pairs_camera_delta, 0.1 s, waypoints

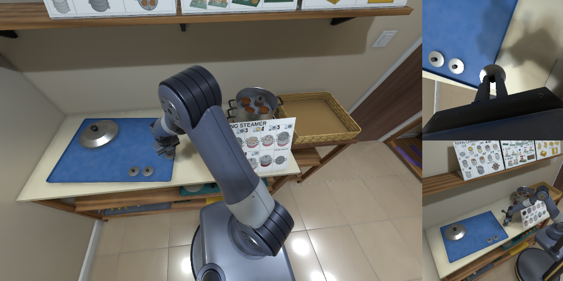R -212 61 792, -10 48 87, 80 -48 36, 14. Base. Head -6 54. Camera 1592, 0 -58 -81

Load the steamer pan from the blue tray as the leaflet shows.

position x=+59 y=-54 z=+5 rotation rx=+0.0 ry=+1.8 rz=+1.4 grip=-14 | base forward=+0 left=+0 turn_left=+0.0 | head pan=+0.8 tilt=+0.0
